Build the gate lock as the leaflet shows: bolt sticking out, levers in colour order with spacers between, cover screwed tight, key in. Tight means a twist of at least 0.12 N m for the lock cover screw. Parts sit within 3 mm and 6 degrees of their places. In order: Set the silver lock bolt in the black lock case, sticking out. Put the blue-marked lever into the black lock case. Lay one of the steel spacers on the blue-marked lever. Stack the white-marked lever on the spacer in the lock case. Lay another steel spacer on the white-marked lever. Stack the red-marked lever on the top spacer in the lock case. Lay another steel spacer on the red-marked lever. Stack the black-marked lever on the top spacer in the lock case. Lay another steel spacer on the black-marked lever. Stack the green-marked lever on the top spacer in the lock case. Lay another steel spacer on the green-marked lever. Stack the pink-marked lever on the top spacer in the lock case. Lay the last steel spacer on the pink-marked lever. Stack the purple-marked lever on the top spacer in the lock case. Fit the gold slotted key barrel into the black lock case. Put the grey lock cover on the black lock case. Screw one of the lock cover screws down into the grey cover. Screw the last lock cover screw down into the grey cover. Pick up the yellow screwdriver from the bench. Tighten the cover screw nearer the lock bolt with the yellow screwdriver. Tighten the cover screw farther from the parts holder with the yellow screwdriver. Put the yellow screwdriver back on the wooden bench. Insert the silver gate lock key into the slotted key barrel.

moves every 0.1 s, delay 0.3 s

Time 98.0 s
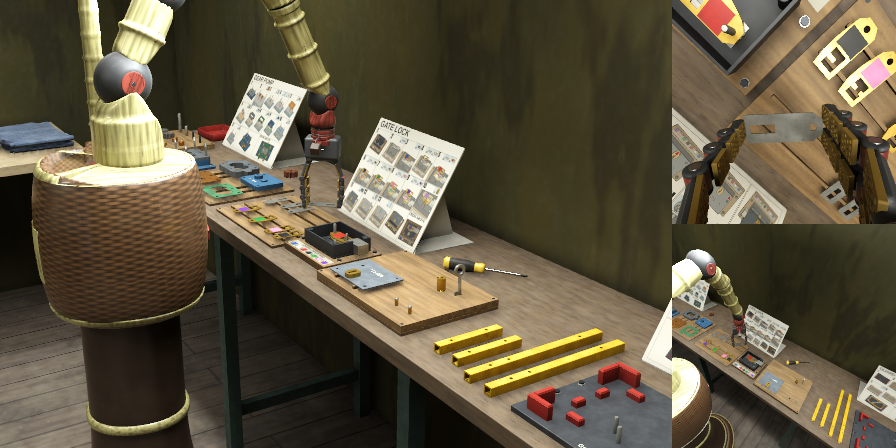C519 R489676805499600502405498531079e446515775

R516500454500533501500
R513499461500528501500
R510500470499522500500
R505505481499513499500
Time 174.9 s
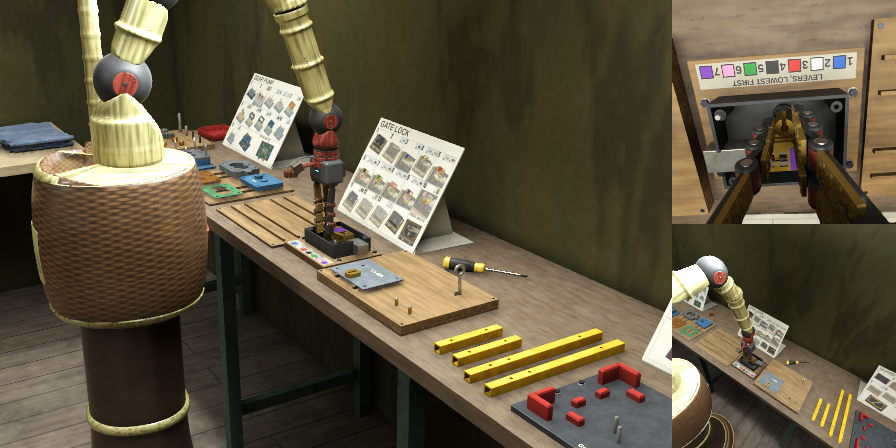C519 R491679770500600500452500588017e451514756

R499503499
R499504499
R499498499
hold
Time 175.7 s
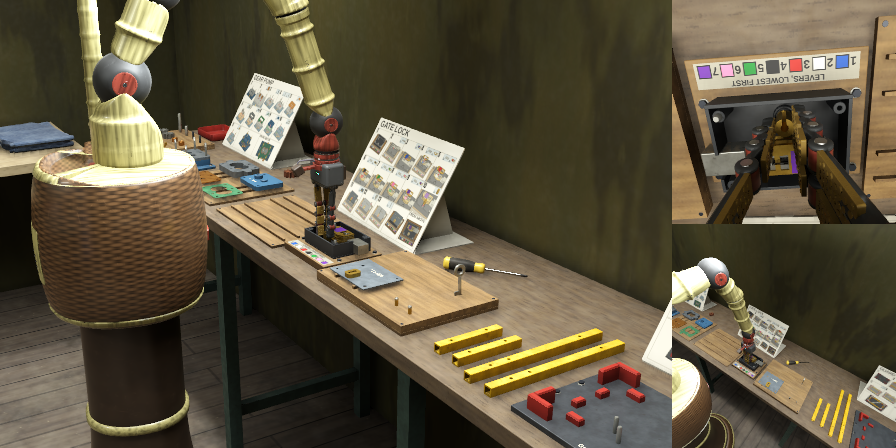C519 R491681770500600500452500588017e452515756

hold
R499498498501500499500
R498498498502499497500
R497499498502498496500
R497499498502498496500
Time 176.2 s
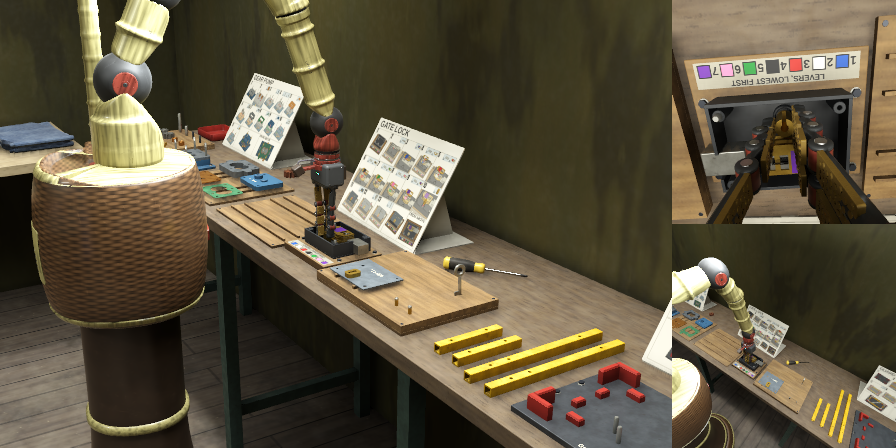C519 R491681770500600500452500588017e452515756

R498499498
R499500498
R500501499
R500500499
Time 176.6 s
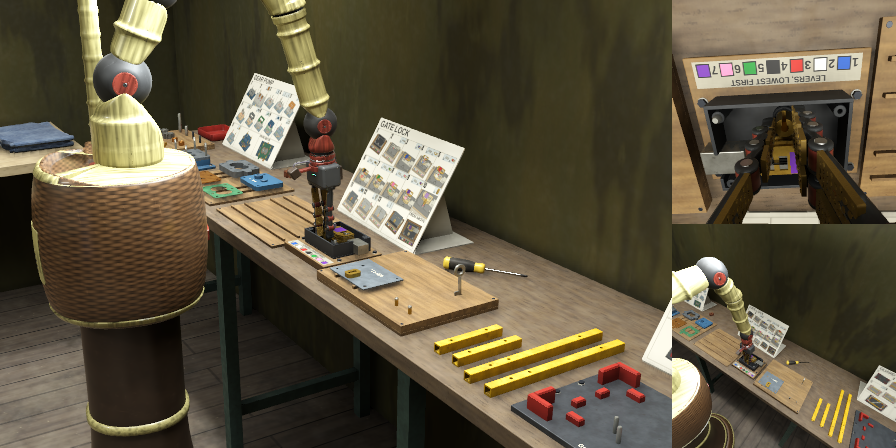C519 R490681769505600503450500587017e450514755

hold
hold
hold
hold
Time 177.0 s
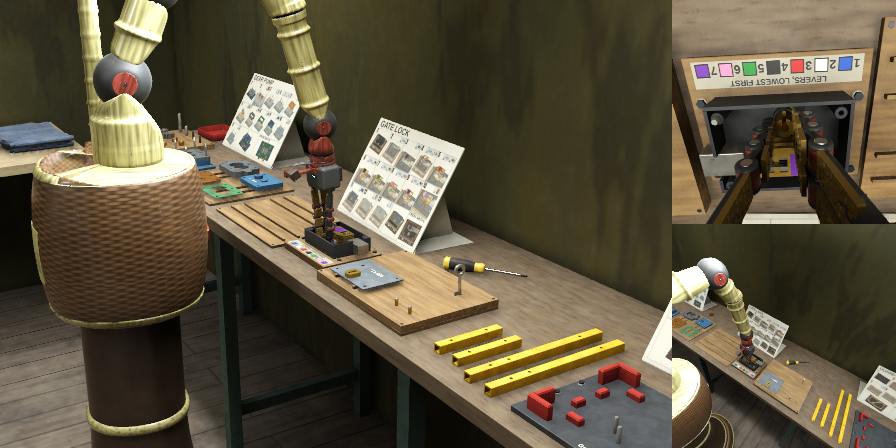C519 R490682769504600503450500587017e451515755

R499499499
R500501499500500500510
R500502499500500500508
hold
R499500499
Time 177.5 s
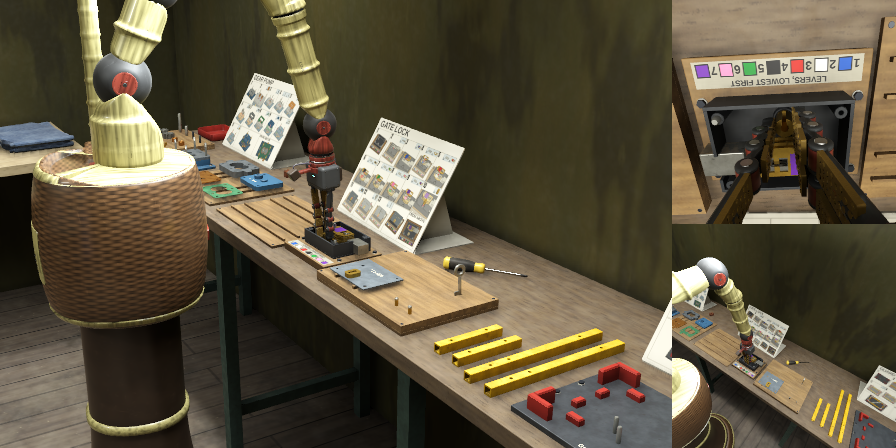C519 R490682769505600503450500587017e451515755

hold
hold
hold
hold
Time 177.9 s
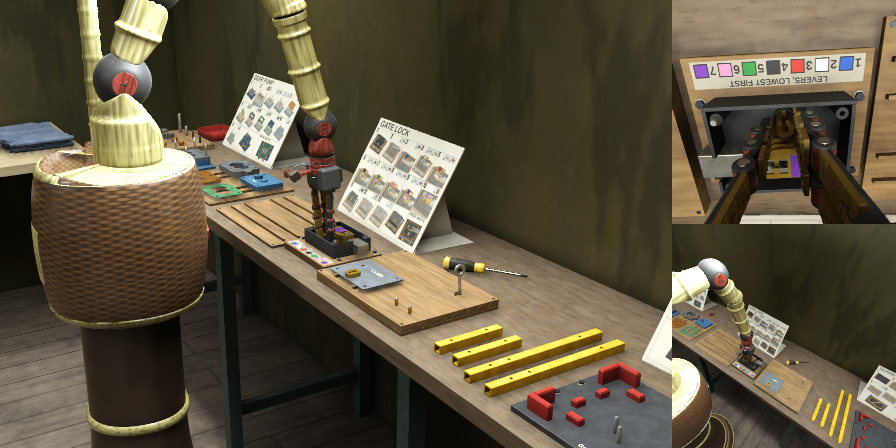C519 R490683769504600503450500587025e451516755

hold
R500490499
R500482498500500500517
R501476493
R501479484
R507484470
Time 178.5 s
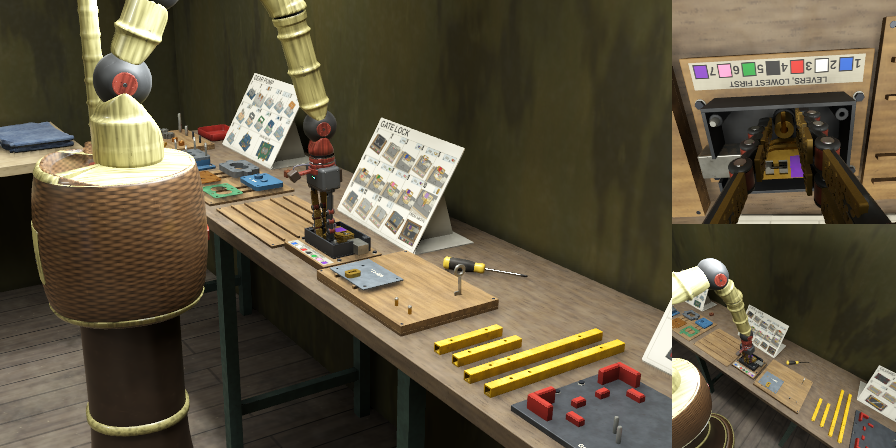C519 R491681769505600503450500587025e450513755

R511492458500499501500
R514497448499499502500
R515499443
R515499441499500501500
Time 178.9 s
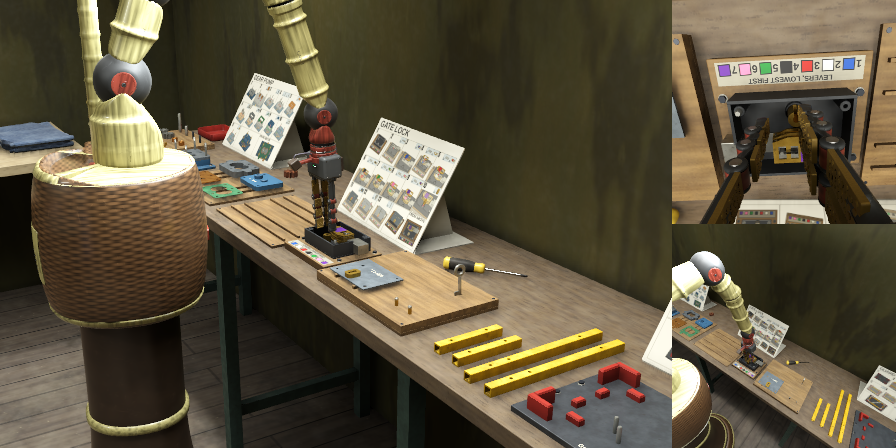C519 R492674761505600503450500587039e448509747

R515498441499500501500
R514499442498500501500
R514500444498500501500
R512504451498500501500
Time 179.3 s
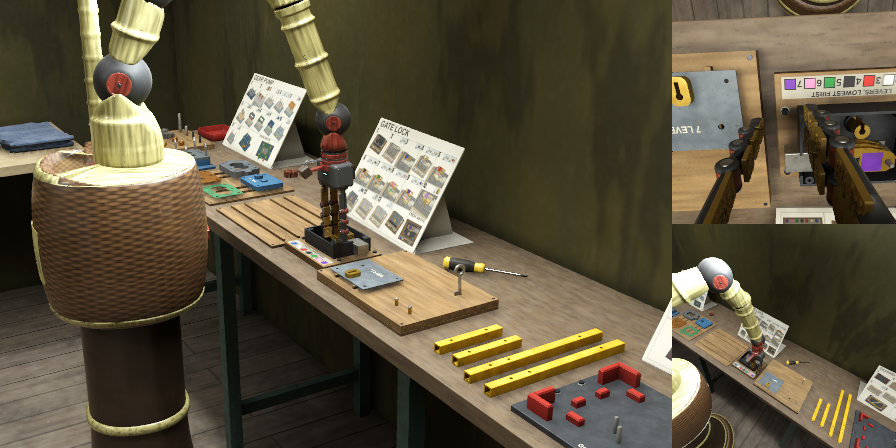C519 R499674739502600503450499586042e452510733

R511508460498500501500
R506512476
R503513489
R500508498
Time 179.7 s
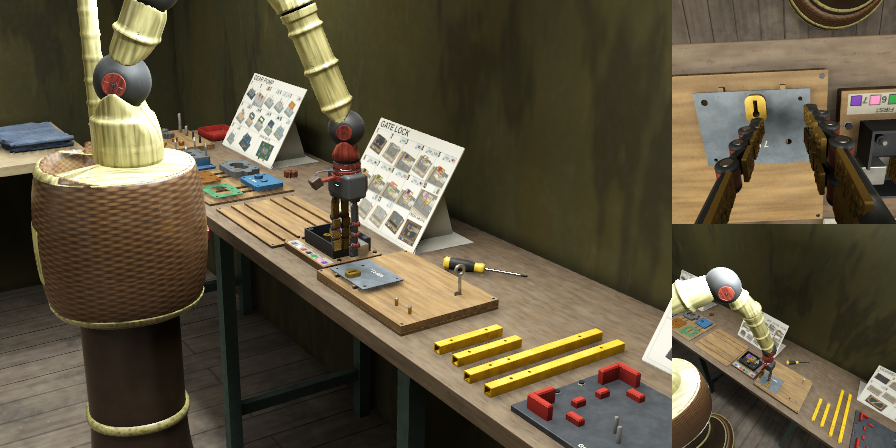C519 R504675718500600502450499586042e456514721

hold
R499498501
hold
hold
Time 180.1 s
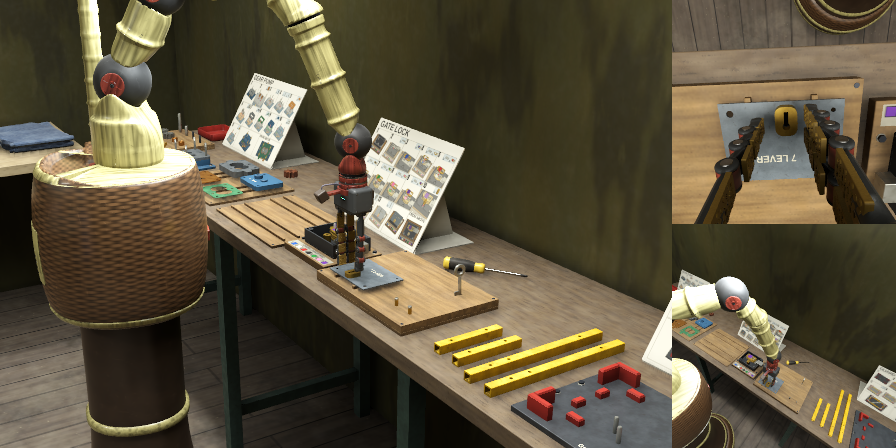C519 R506680713499600501450499586042e458517719

hold
hold
R498498502
hold
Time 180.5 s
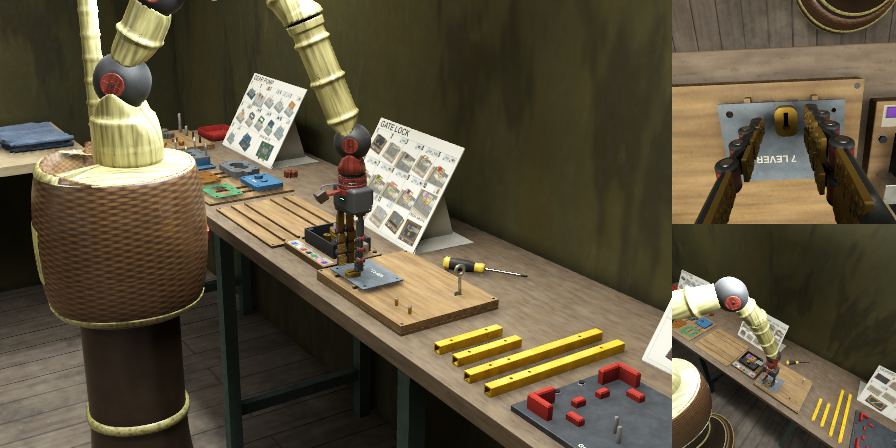C519 R506680713500600500450500586042e458517720

hold
hold
R500504501500500500495
R500510502
R499512502
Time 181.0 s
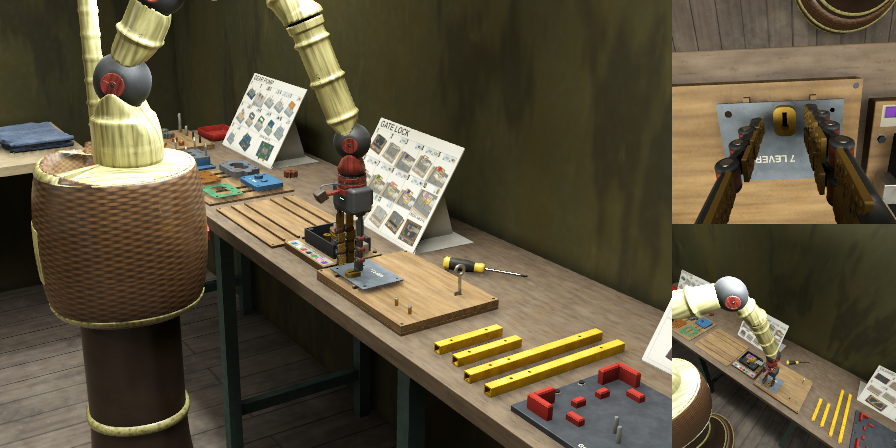C519 R506680713500600500450500586042e458517720

R499510502
R500505501
hold
hold
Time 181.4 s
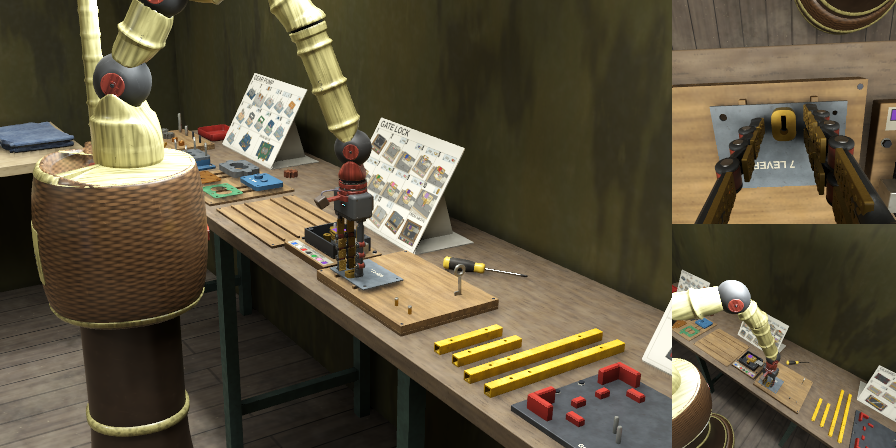C519 R506684714500600500450500586037e460521720

R498498500500500500473
hold
R499499500
R499499501
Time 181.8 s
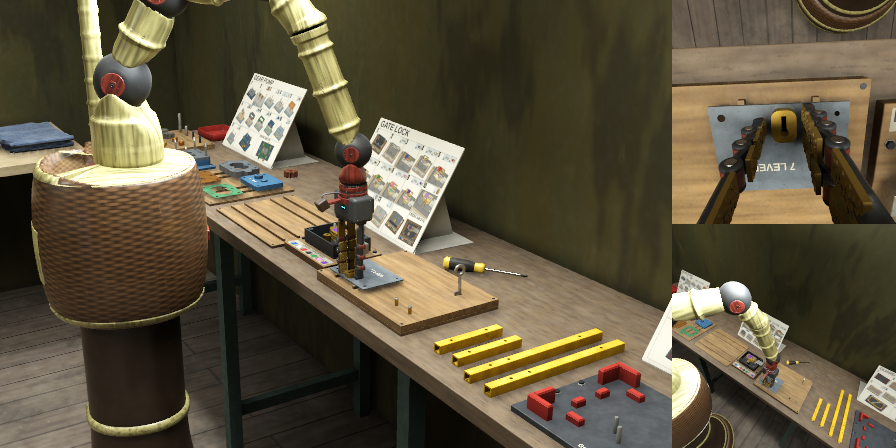C519 R506685714500600500450500586034e460521720

hold
hold
hold
hold
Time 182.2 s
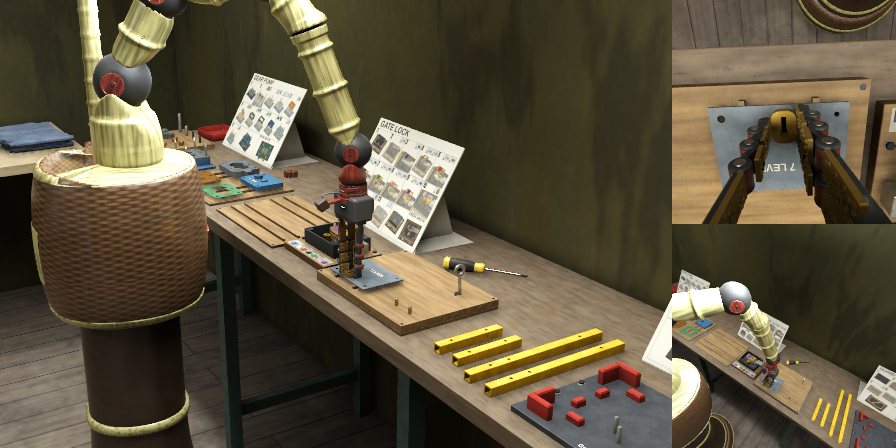C519 R506685714500600500450500586026e460521720

hold
hold
R499490501
R499480501
R499469502
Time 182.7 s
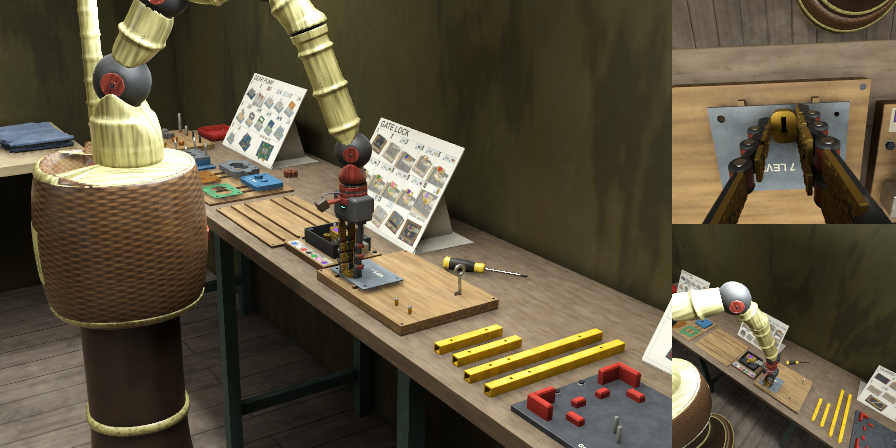C519 R506685714500600500449500586025e461521720

R497465505
R493471516
R490481528
R486492541
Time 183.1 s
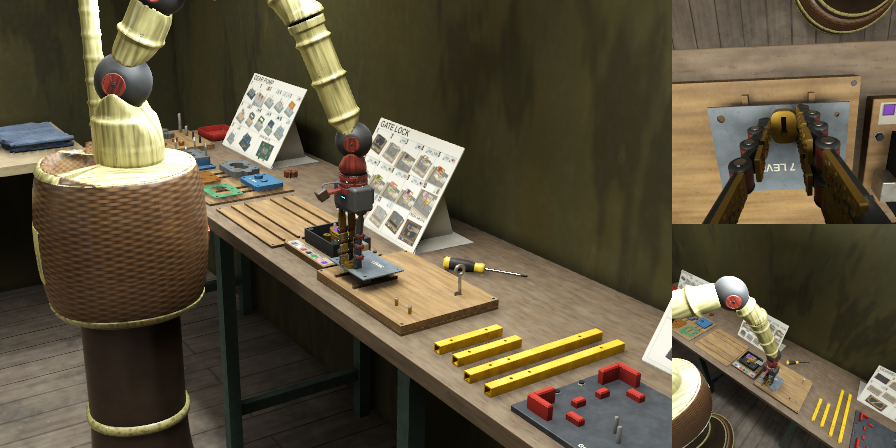C519 R506676715500600500449500586025e456514721

R486496549
R483498553
R484497553
R483497552
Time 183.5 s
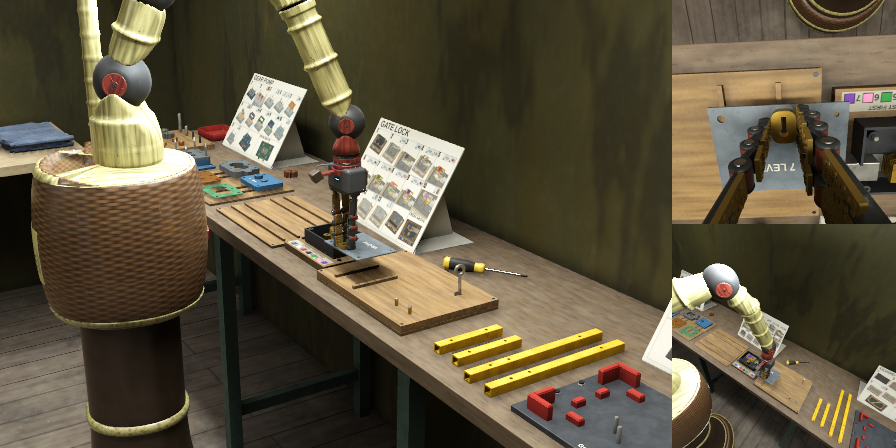C519 R501672729499600500450500586025e452510730

R483497551
R483497550
R484498548
R487499540
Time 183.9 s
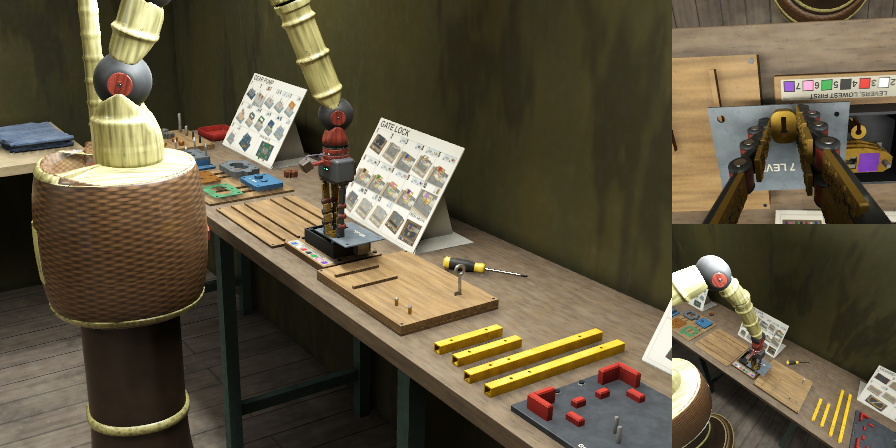C519 R495672750500600499450500586025e449508743

R491501530
R495505516
R498508506
R499505500501501499500
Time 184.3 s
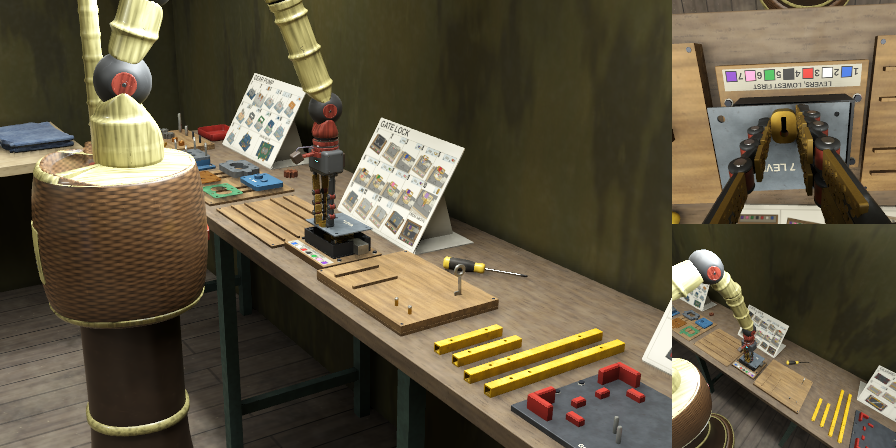C519 R489672767499600499450500586025e446508753

hold
R499497499
hold
hold
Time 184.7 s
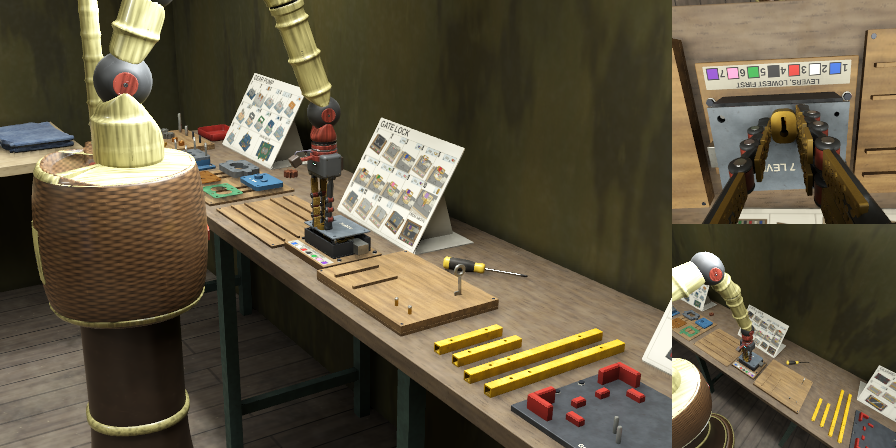C519 R489675769500600500450500587025e447510755

hold
hold
R500497497
hold
hold
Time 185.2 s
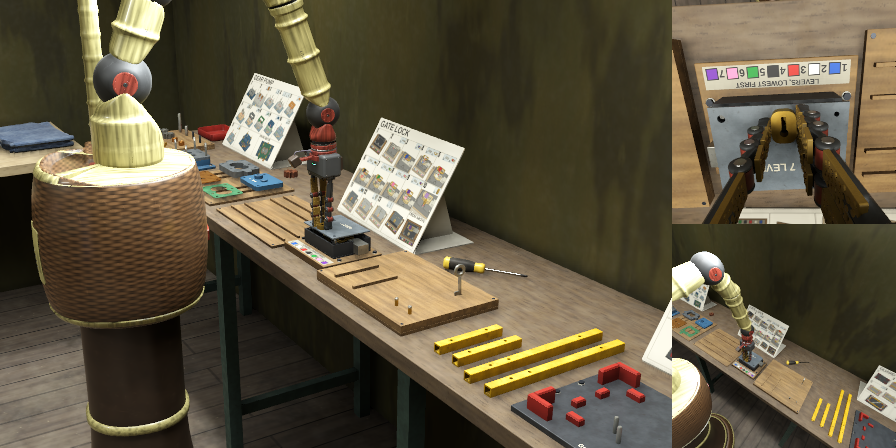C519 R489675769500600500450500587025e448510755

hold
R499498499
R499499499
R500501499
R500502499
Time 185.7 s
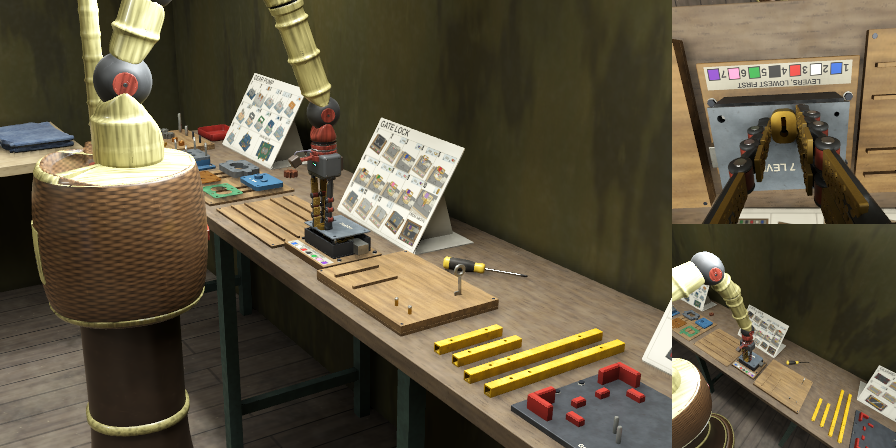C519 R489675769500600500450500587025e448510755

R499502498
R499501498
R499501499
R499502499
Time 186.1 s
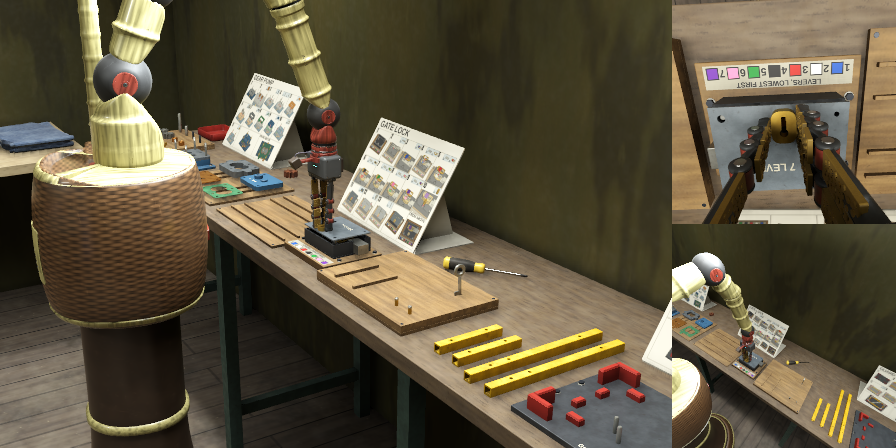C519 R489677769500600500450500587025e449511755

R499503499500500500510
R499501499500500500509
hold
R499500499
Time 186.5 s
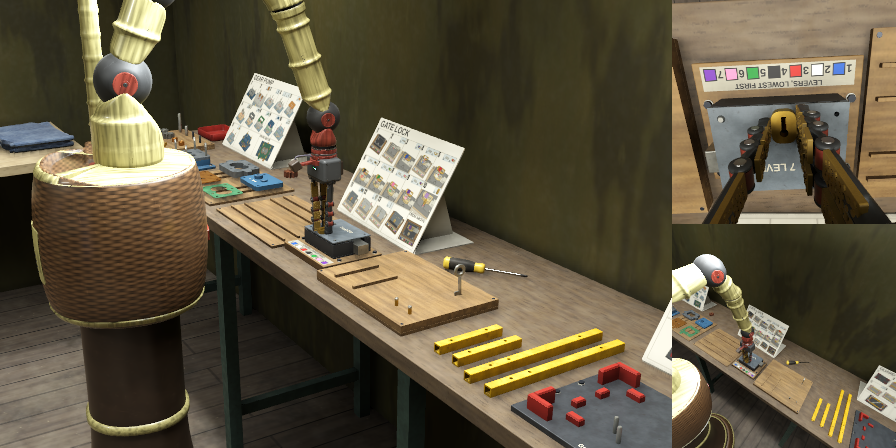C519 R489678769500600500450500587025e450513755

hold
hold
hold
hold
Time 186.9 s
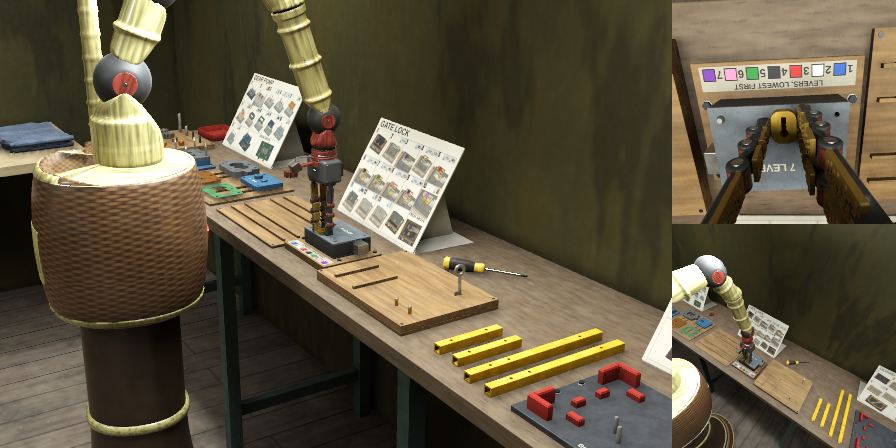C519 R489679769500600500450500587034e450513755

R499491498
R500484497500500500490
R503481492500498500485
R505485483500496500500
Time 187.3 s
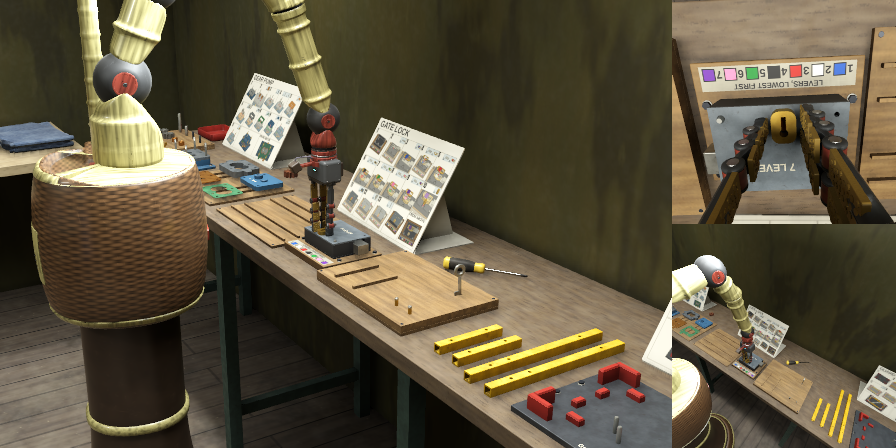C519 R489678769500600500450500587035e449512755

R512491470500492500500
R518496458500489500500
R522499448500487500500
R524500444500486500500
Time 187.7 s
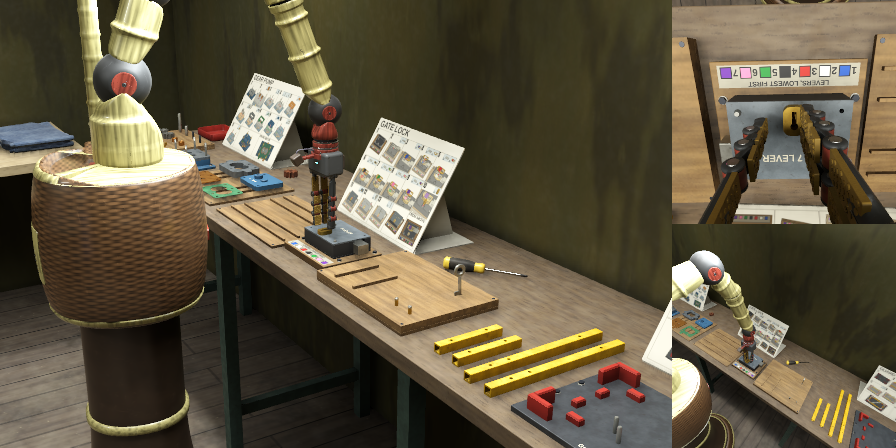C519 R492672763500600500445500584033e448508750

R524500442500485500500
R524500442499484500500
R525499442499484499500
R524500442499485499500
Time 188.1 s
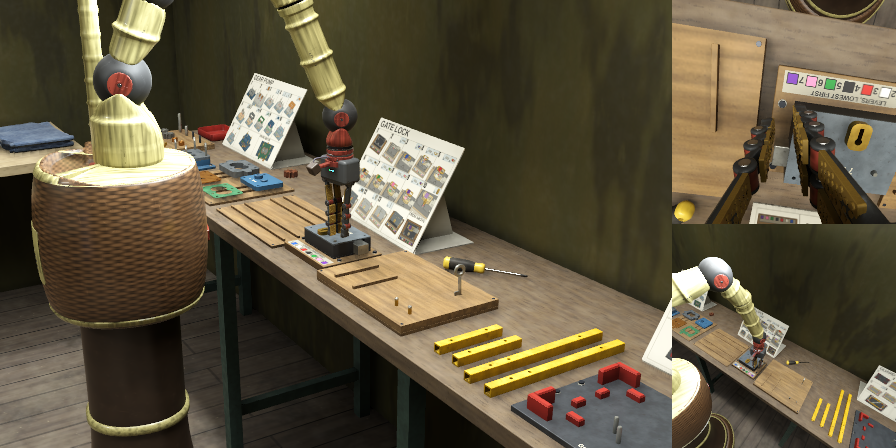C519 R501673741499600501430499571020e453511737

R524500442499485499500
R524500443499484499500
R525500443499484499500
R524500443499485500500
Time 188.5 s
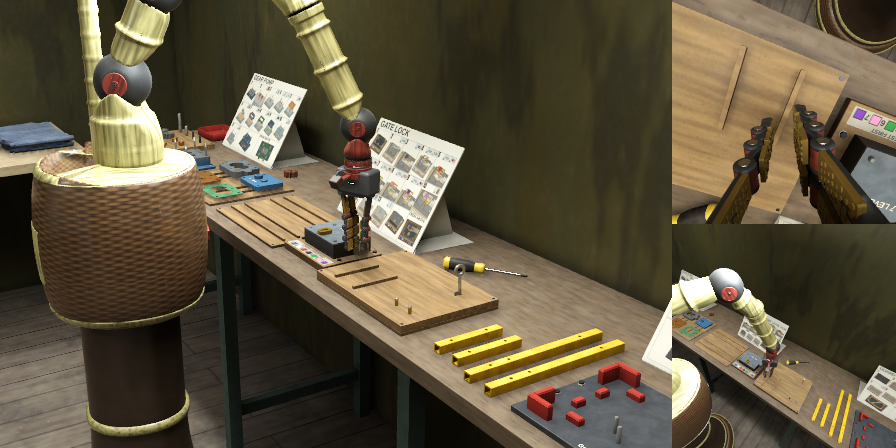C519 R510673721500600501418499557020e456513726

R524500444499485500500
R523500446499485499500
R520505454499487499500
R515509464499490499500
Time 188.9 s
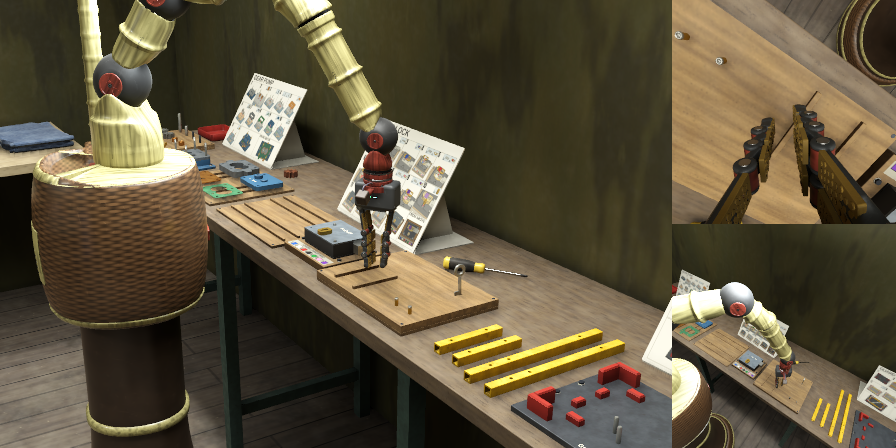C519 R522674695499600501406499535020e461520710

R509513479499494499500
R504513491499497499500
R500509499
hold
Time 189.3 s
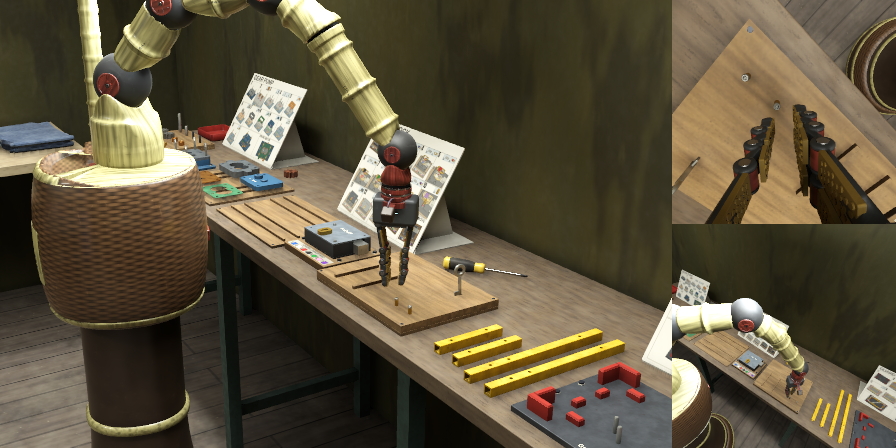C519 R529678679500600501402499521020e465528701

hold
hold
hold
hold
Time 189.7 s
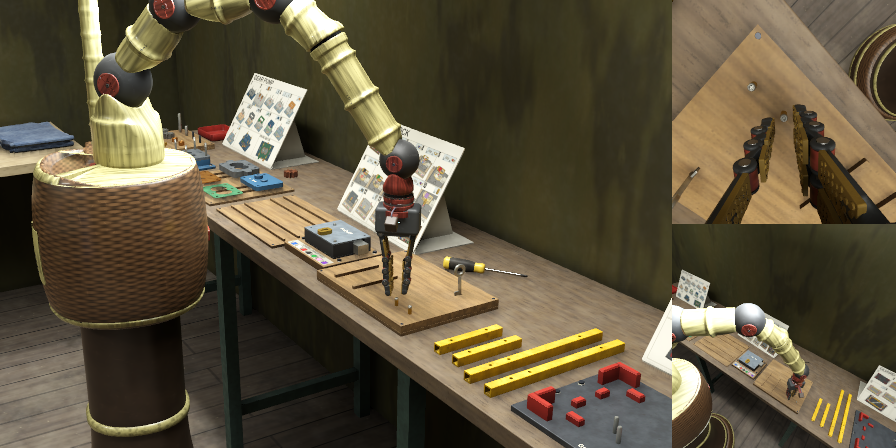C519 R529681679500600500402500520020e465530700

hold
R498498502
R498498503
hold
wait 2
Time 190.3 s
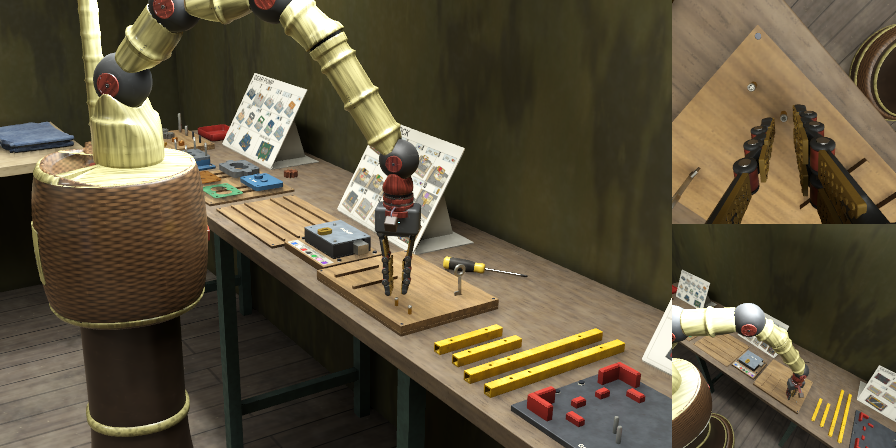C519 R529681679500600500402500520020e465530701

R499503501500500500496
R500507502
R500509502
R500506501
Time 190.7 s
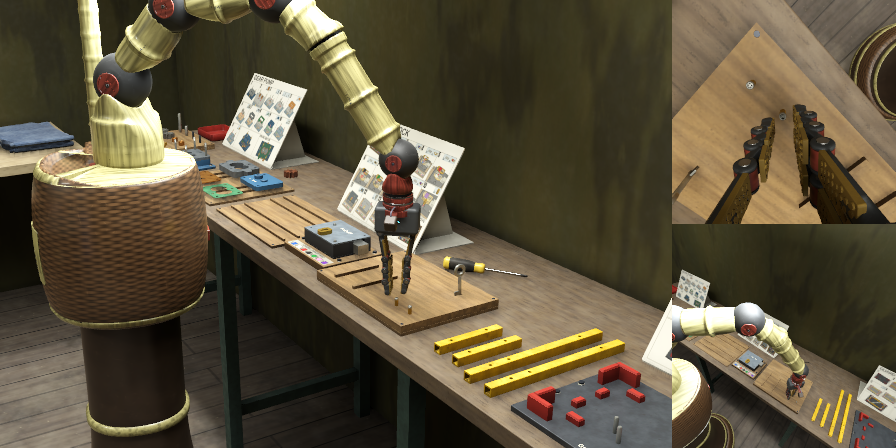C519 R529681679500600500402500520020e466530701

R499503501
hold
hold
R499498501499500500484
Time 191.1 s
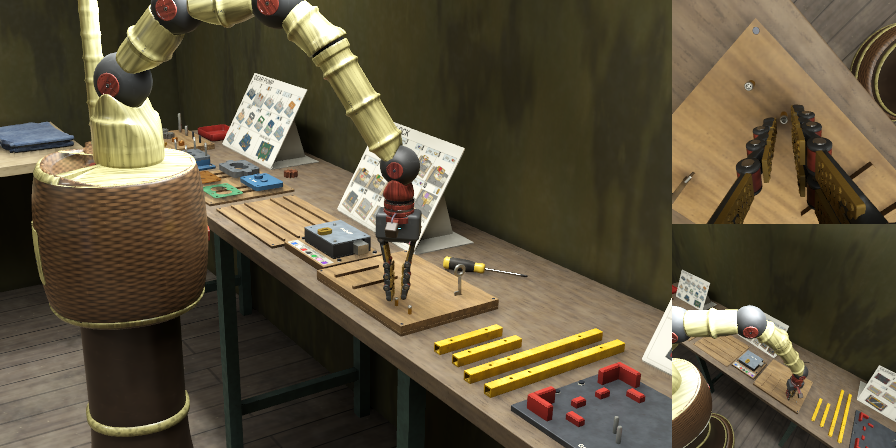C519 R530685680500600500402500520016e467533701

hold
R499499501
hold
hold
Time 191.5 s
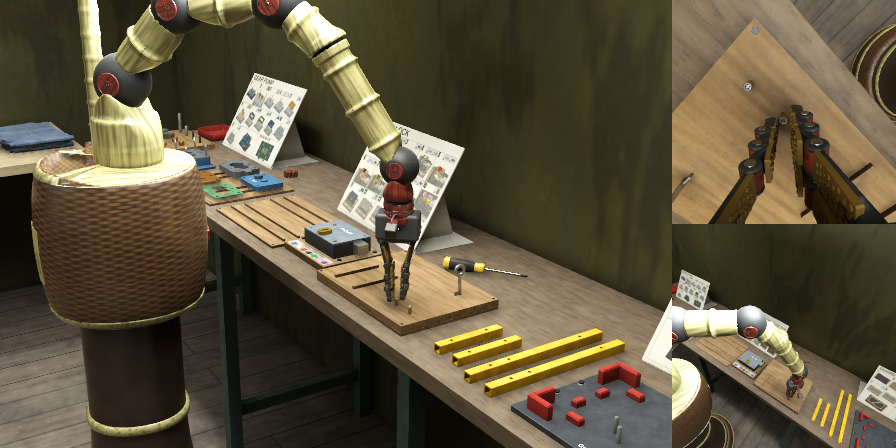C519 R530685680500600500402500520009e467533701

hold
hold
hold
R499492500
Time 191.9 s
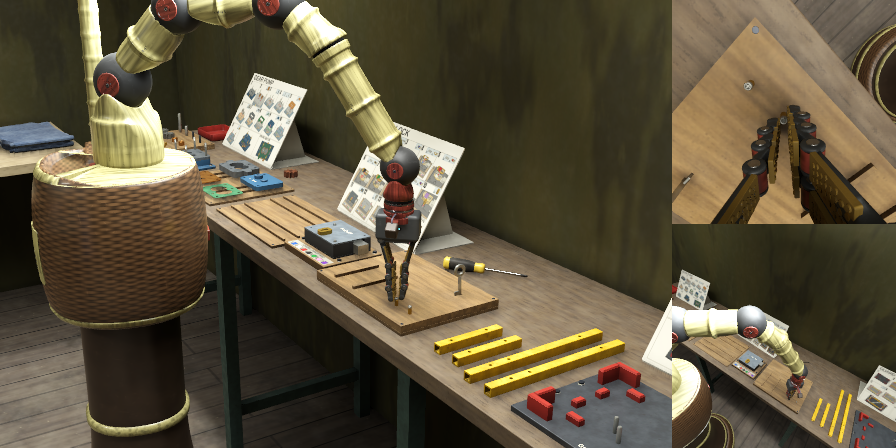C519 R530685680500600500402500520007e467533701

R499485500
R499476501
R497472503500499499500
R494472510500496500500
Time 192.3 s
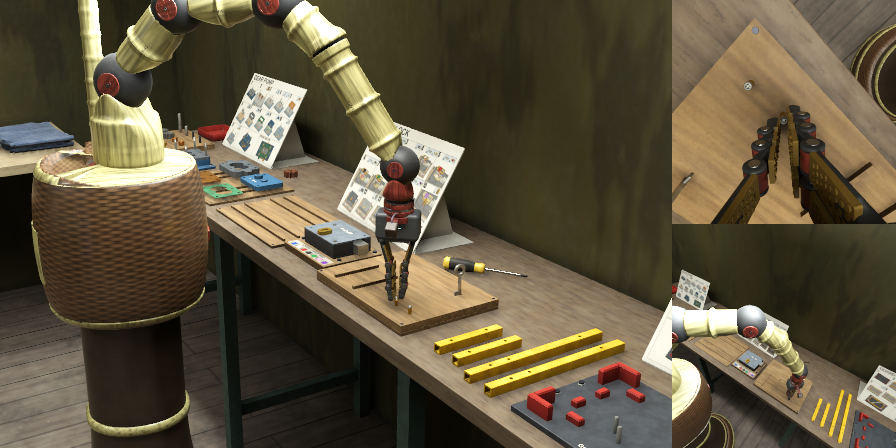C519 R530683680500600500402500520007e466532701

R489478519500491500500
R483487533500484501500
R477494544500478500500
R473497553500474500500
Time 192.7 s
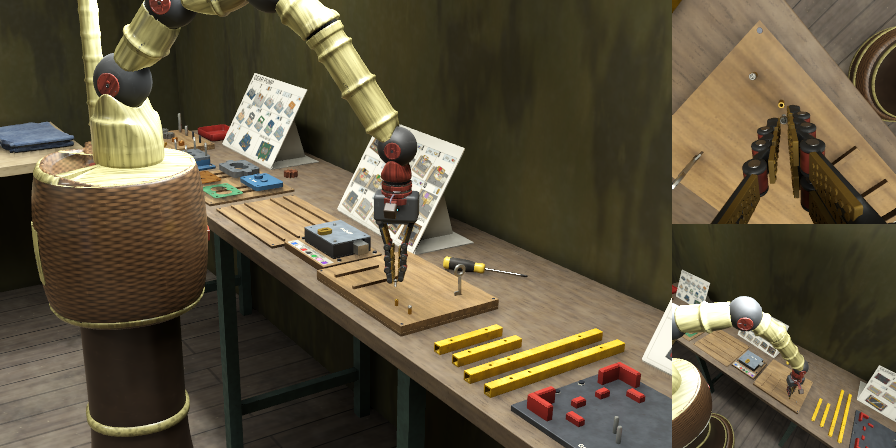C519 R528673683500600500401501514007e462523704

R470498556501472500500
R469498558501471501500
R469499558501471501500
R470499558501471501500
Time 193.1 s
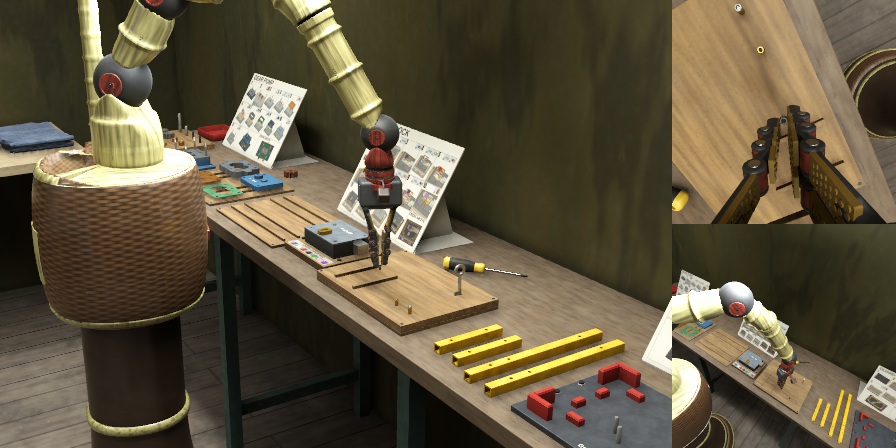C519 R518672703501600499402501480007e458516715

R470499559501471500500
R470499559501471500500
R469499559501471500500
R469498558501471501500
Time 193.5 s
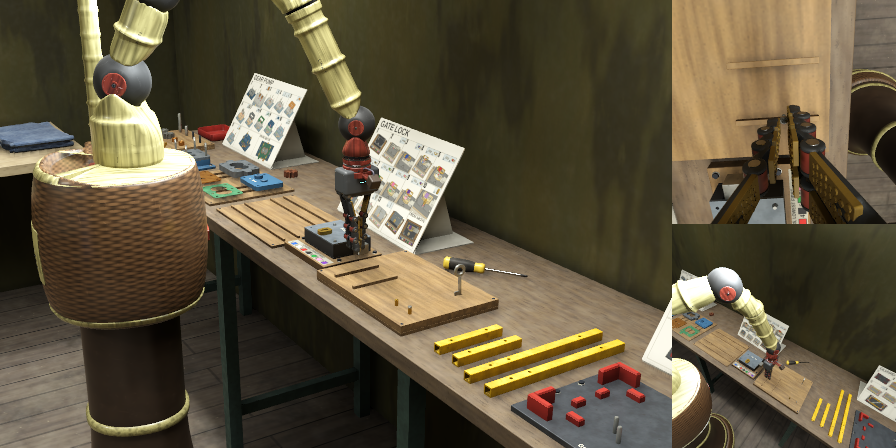C519 R506672726500600499418500443007e454511728

R469498558501471501500
R471498558501471500500
R470499558501472500500
R472499554501473501500
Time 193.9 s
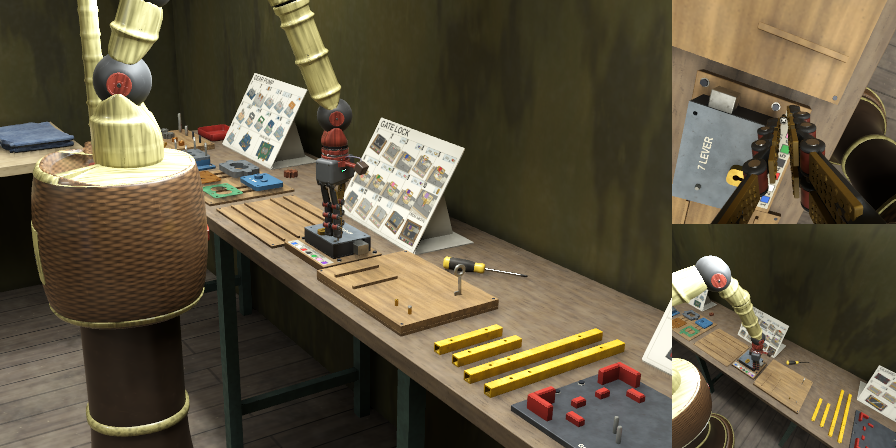C519 R494672750500600499448499415007e448508743

R475500549501476501500
R481500538501480501500
R486502528501486500500
R492506515502492500500
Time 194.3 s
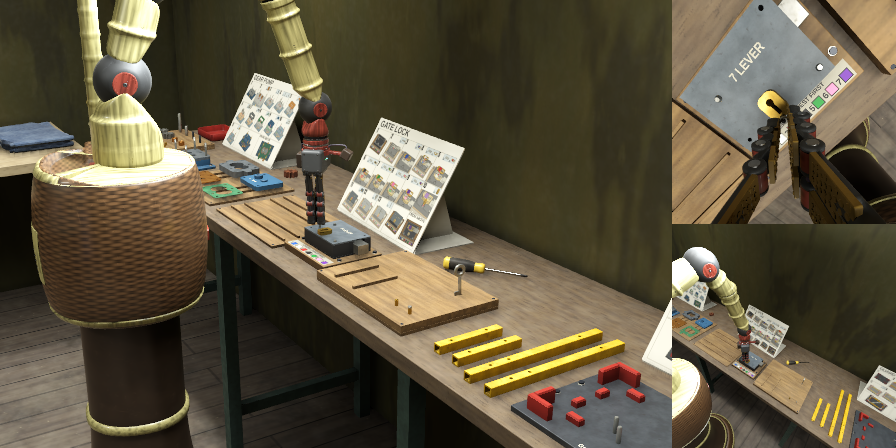C519 R482672772500600499483499401007e442507757

R496509507501496500500
R499507501
hold
hold
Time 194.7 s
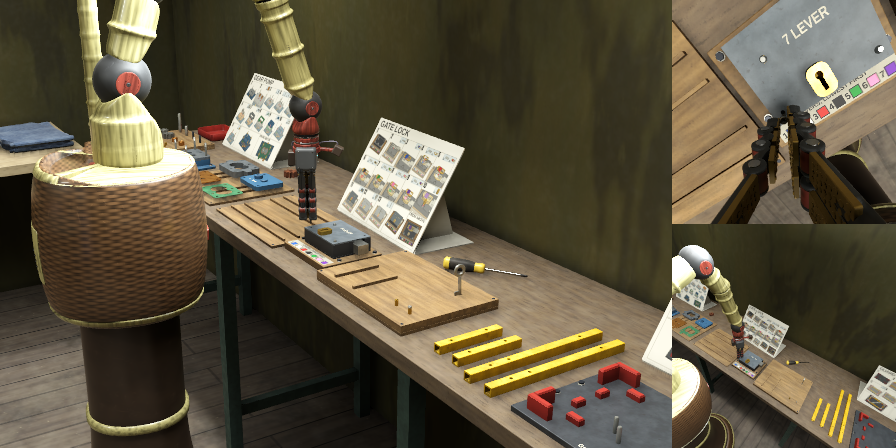C519 R478675780500600500497500400007e441508762

hold
hold
R499498499
hold
